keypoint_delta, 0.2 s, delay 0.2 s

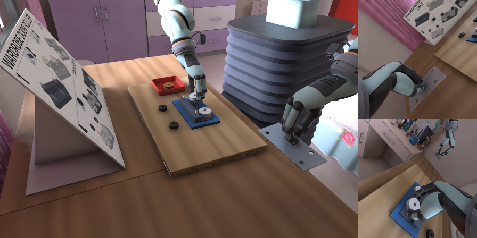R 46 338 628, 1 100 0, 37 0 -93, 28, tips 13 19 104, 20 59 105, 5 59 105. L 196 263 342, -10 99 -4, 93 10 35, 0, tips 13 -34 103, 20 -43 105, 5 -43 105. Base. Camera 392, 0 55 83, 100 0 0

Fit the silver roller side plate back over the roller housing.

R500508500506500486494500515t500510498i499495499m500495498 L500500500500499500500499500t506461472i492528480m497525480 B500500500
